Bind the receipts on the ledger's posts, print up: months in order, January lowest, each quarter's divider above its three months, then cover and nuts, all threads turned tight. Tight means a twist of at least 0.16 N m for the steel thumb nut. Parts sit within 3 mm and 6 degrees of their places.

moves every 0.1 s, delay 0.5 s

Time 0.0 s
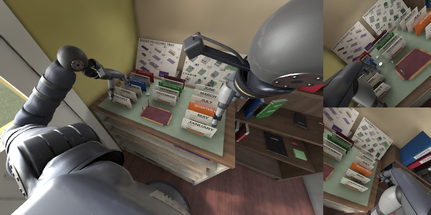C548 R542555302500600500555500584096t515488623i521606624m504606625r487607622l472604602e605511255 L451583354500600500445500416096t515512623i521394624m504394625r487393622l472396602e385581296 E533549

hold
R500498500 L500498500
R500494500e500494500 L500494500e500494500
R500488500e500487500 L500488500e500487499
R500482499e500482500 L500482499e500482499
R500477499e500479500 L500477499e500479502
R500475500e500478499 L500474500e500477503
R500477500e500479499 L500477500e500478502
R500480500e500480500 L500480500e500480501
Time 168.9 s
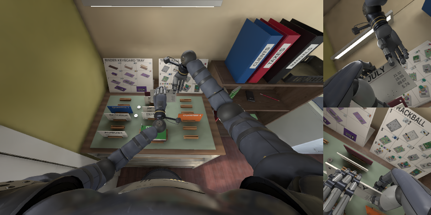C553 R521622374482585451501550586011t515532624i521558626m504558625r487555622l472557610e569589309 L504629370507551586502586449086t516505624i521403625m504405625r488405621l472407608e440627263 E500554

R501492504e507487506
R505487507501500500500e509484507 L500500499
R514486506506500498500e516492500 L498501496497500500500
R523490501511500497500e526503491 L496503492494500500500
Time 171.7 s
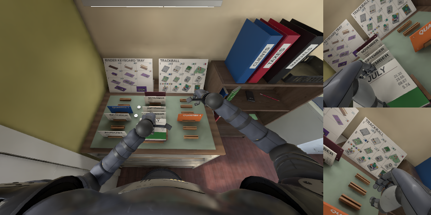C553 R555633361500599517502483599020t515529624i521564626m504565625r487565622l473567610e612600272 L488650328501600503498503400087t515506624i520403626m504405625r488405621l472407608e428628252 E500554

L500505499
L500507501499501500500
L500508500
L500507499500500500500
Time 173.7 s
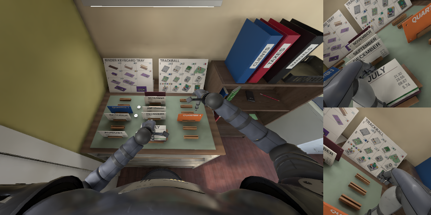C553 R555633361500599517502483599096t515490623i521604625m504602626r488601622l472602603e612600272 L487663323507600500498501400088t515506624i520403626m504404625r488405621l472407608e424628244 E500554

L500500500t500501500i500499500m500499500r500499500l500499500
L500494500t500502500i500497500m500497500r500497500l500498499
L500484500t500503500i500497500m500496500r500496500l500497499
L500470500t500504499i500496500m500495500r500495500l500495498
L500459501t500510495i500489496m500487497r500486497l499483490e503499514
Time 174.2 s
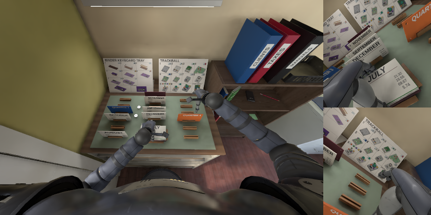C553 R555633361500599517502483599096t515481619i521611622m504613622r488614618l472611598e612600272 L487664323507600501498501400088t515506624i520403626m504404625r488404621l472407608e424628243 E500554

L494457507t500510495i500488495m500487496r500486496e501498520
L487461515501500500500t500507496l500489493e498497522
L477475525502500501500r500496499
L469488533503500502500l500497498
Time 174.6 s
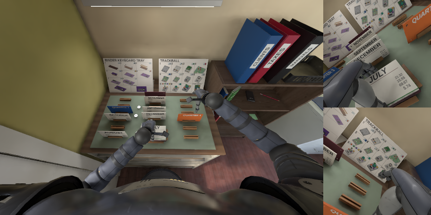C553 R555633361500599517502483599096t515481619i521611622m504613622r488614618l472611598e612600272 L487661323507600500498501400093t515509624i521401626m504401625r488402621l472406608e425628244 E500554

L466493536503500501500l499498498
L465494536503499501500
L466494536504499501500
L467494536504500501500l499497498
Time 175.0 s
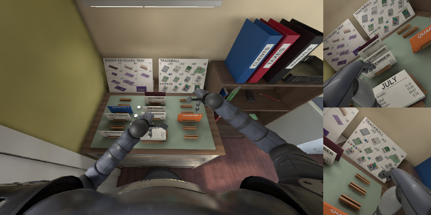C553 R555633361500599517502483599096t515481619i521611622m504613622r488614618l472611598e612600272 L485643326507600501498502400096t515519619i521389621m504388622r487387618l472393600e425627251 E500554

L466494536504500502500
L466494536504500502500
L466494536504500501500l500500499
L466494536504499501500l500501500
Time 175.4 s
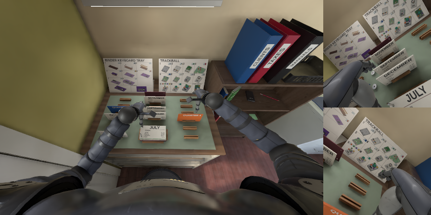C553 R555633361500599517502483599096t515481619i521611622m504613622r488614618l472611598e612600272 L471639341505600505498506400096t515519619i521387621m504387621r487386618l472391599e418624259 E500554

L467494534503499501500
L470495531503500501500
L478496523503500501500l500500501
L486497514
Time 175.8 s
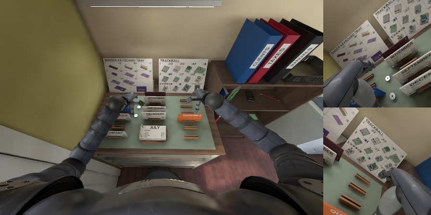C553 R555633361500599517502483599096t515481619i521611622m504613622r488614618l472611598e612600272 L456636358502599511498511401096t515519619i521387621m504387621r487386618l471388597e411619265 E500554

L494498507
hold
hold
hold
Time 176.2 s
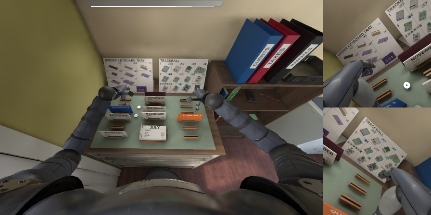C553 R555633361500599517502483599096t515481619i521611622m504613622r488614618l472611598e612600272 L441634373501599515498516401096t515519619i521387621m504387621r487386618l471389597e406614272 E500554

hold
hold
hold
hold
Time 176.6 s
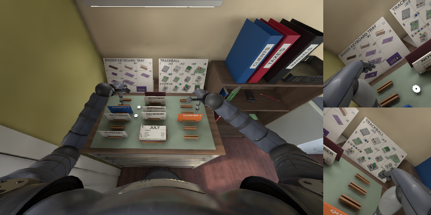C553 R555633361500599517502483599096t515481619i521611622m504613622r488614618l472611598e612600272 L438633377501599517498517401096t515519619i521387621m504387621r487386618l472390598e406612274 E500554

Le504503499
L501500500e518512497
Le531518496
L500500499500500501500e536518496
L500500500e537515497
Le539512499
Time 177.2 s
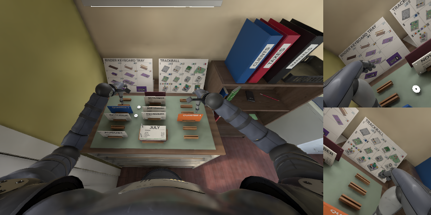C553 R555633361500599517502483599096t515481619i521611622m504613622r488614618l472611598e612600272 L438633377501599517498517401096t515519619i521387621m504387621r487386618l472390598e406612274 E500554

Le540510500
Le540507501
Le537504502
hold
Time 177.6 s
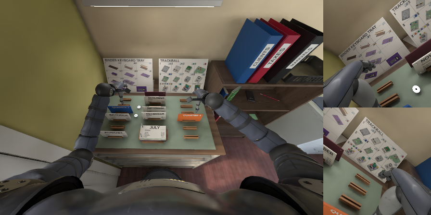C553 R555633361500599517502483599096t515481619i521611622m504613622r488614618l472611598e612600272 L438633377500599517498517402096t515519619i521387621m504387621r487386618l472390598e417619273 E500554

hold
Le503500500
hold
hold
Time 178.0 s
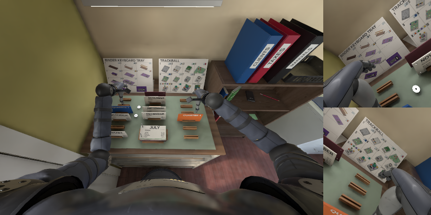C553 R555633361500599517502483599096t515481619i521611622m504613622r488614618l472611598e612600272 L438633377500599517498517402096t515519619i521387621m504387621r487386618l472390598e434623273 E500554

L496501492t500495503i500508504m500505503r500506503l500509506e489502493
L491502483499500500500t500489505i500513505m500512504r500513504l501514508e476504485
L483505470497500499500t500489505i500514504r500512503e461505475
L477506459496500498500t500491503i500510501m500511501r500510501e452503465
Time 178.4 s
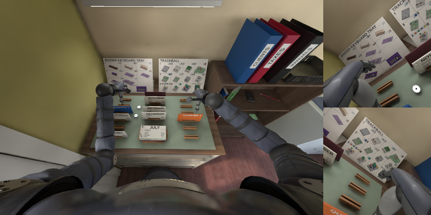C553 R555633361500599517502483599096t515481619i521611622m504613622r488614618l472611598e612600272 L438633377500599517498517402096t515519619i521387621m504387621r487386618l472390598e440623273 E500554

L475507453496500499500t500492501i500511500m500512500r500513500l500501501e460502459
L475507451496500499500t500494500i500512500m500513500r500513500l500504502
L475507452495500499500t500493500i501512500m500513500r500513500l500512503
L475507452495500499500t500488500i501512500m500512500r500513500l500509503
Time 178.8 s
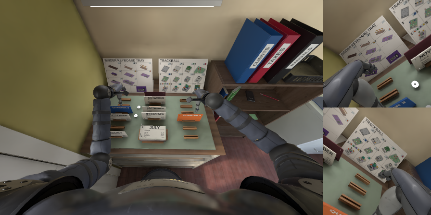C553 R555633361500599517502483599096t515481619i521611622m504613622r488614618l472611598e611600272 L435634372500599516498516401096t515513622i521397625m504395624r488395621l472400605e435624270 E500554

L474507452495500499500t500488500i500512500m500512500r500512500l500511501
L474508452495500499500t500489500i500512500m500512500r500512500l500512500
L475510454496501499500t500489500i500512500m500512500r500512500l500511500
L477513457496501499500t500489500i500510500m500512500r500511500l500511500
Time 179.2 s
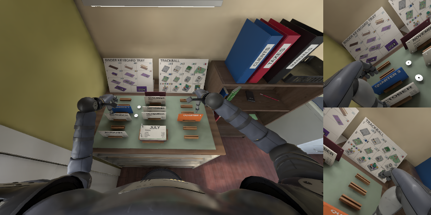C553 R555633361500599517502483599096t515481619i521611622m504613622r488614618l472611598e612600272 L424637351502599510499510401077t515503624i521412625m504410625r488410621l473405607e419625253 E500554

L484523471497500500500t500489500i500505500m500505500r500505500l500510500e504495469
L492532486t500489500i500503500m500505500r500504500l500504500
L498531495t500499500m500501500l500503500
L500523499499500500500t500497499i500504499m500503500
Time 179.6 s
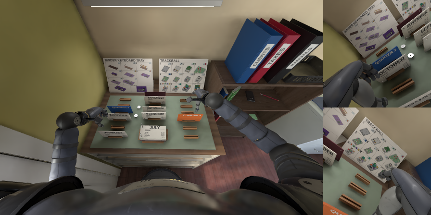C553 R555633361500599517502483599096t515481619i521611622m504613622r488614618l472611598e612600272 L413640330503600504499504400048t515489624i521427625m504425625r488426621l473422609e412624233 E500554

L500512501t500496500i500501500m500501500
Lt500495500i500501500
Lt500491498i500503499m500501499
Lt500498500i499500500m500501500
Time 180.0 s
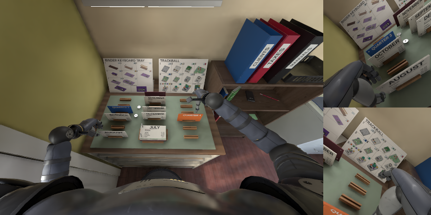C553 R555633361500599517502483599096t515481619i521611622m504613622r488614618l472611598e612600272 L407651319504600501498501400027t515476625i521435625m504434625r488434621l473431609e412621219 E500554

Lt500497500i500503500m500504500r500504500l500504500
Lr500505500l500505500
Lt500497500i500504500m500504500r500505500l500505500
Lt500497500i500504500m500504500r500505500l500505500
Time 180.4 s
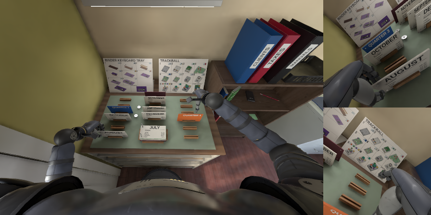C553 R555633361500599517502483599096t515481619i521611622m504613622r488614618l472611598e612600272 L407656319504600500498500400021t515472624i521437625m504435625r488435621l473433609e414622218 E500554

Lt500497500i500504500m500504500r500505500l500505500
Lt500497500i500504500m500504500r500505500l500506500
Lt499497500i500504500m500504500r500505500l500506500
Lt499496500i500504500m500504500r500505500l500505500
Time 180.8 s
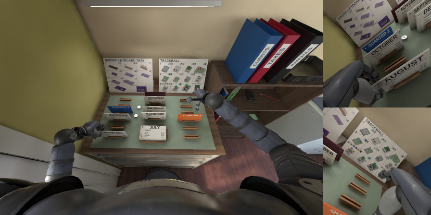C553 R555633361500599517502483599096t515481619i521611622m504613622r488614618l472611598e612600272 L407656319504600500498500400014t515469624i521440625m504439625r488439622l473437609e414622218 E500554

Lt500496500i500505500m500505500r500503500
Lt501500500i500502500m500499500r500503500l500503500
Lt501495498i500502498m500500499
Lt501489496i499504497m500501498r500502500
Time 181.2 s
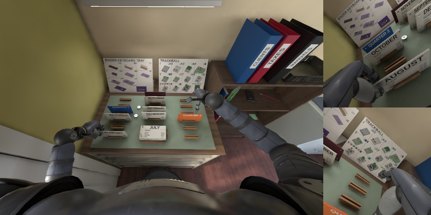C553 R555633361500599517502483599096t515481619i521611622m504613622r488614618l472611598e612600272 L407656319504600500498500400006t516465624i521444625m504444625r488445622l473443610e414622218 E500554

L500499500t501486495i499506497m500503498
L500492500
L500482501t501489496i500508497
L500467504
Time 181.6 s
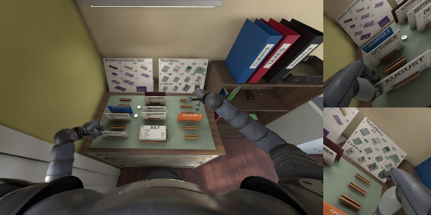C553 R555633361500599517502483599096t515481619i521611622m504613622r488614618l472611598e612600272 L407656319504600500498500400003t515464625i521447626m504446625r488450622l473448610e414622218 E500554

L500454506
L501449509
L502451514499500500500
L507464528498500500500e484497550
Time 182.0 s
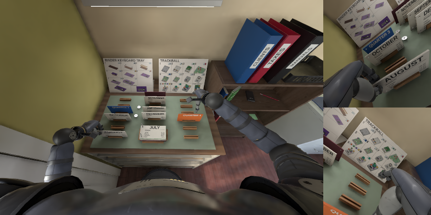C553 R555633361500599517502483599096t515481619i521611622m504613622r488614618l472611598e612600272 L407653319504600500498500400000t515461623i521446625m504446624r488451622l473449610e414622218 E500554

R499500500501500500500 L511478543496500500500e490497561
R494499500503500500500 L513488551496500500500e495494564
R486499499505500500500 L515492553496500500500e501491561
R475497497510500500500 L516493552496500500500e507489558
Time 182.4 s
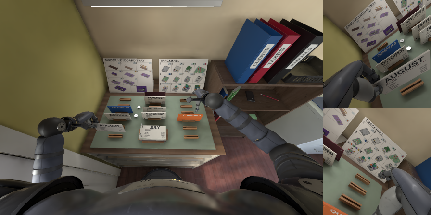C553 R555633361500599517502483599096t515481619i521611622m504613622r488614618l472611598e612600272 L407634322503600500498500400000t515461623i521446625m504446624r488451622l473449610e407620225 E500554

R464493495515500500500 L517493551496500500500
R459493494517500500500 L523494547495500500500
R458493495517500500500 L531495544494500500500
R458494496518500499500e470522496 L540496537494500500500
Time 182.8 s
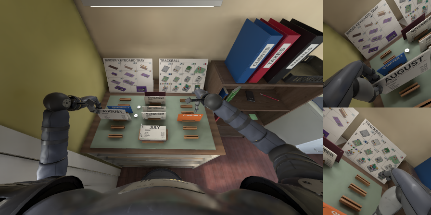C553 R553632361500598520502480598096t515481619i521611622m504613622r488614618l472611598e611600271 L412624341503600494498494400000t515461623i521447625m504446624r488451622l473449610e402618250 E500554

R459495496518500499500e469520496 L547497528493500500500
R459494495518500500500e468519495 L551498517492500500500
R459494495518500500500e467517496 L553499509491500500500
R458494495518500500500e467514497 L554500504491500500500
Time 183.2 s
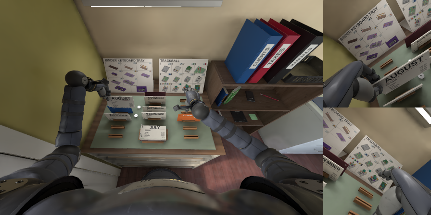C553 R538630360500591541502459591096t515481619i521611622m504613621r488614618l472611598e603609270 L421622362503599486498486401000t515461623i521447625m504446624r488451622l473449610e407612275 E500554

R458495496518500500500e466512499 L555500503492500500500e525486521
R458495496518500499500e466509502 L553500503492500500500e515480521
R459495499518500499500e466505505 L548500503492500500500e512477521
R464500508515500500500e468501511 L537500502494500499500e510480517
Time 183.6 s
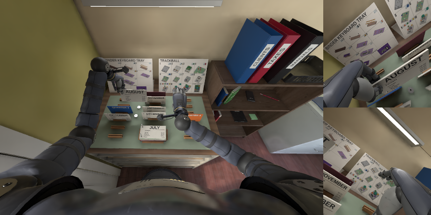C553 R519627359501577564502436577096t515481619i521611622m504613621r488614618l472611598e589618268 L442621372503596473498473404000t515461623i521447625m504446624r488451622l473449610e419606293 E500554

R471506517512500500500 L524500501496500499500e506486511
R484508520507500500500 L511500501e502493505
R495507517 Lt500490497m501504499
R500504509
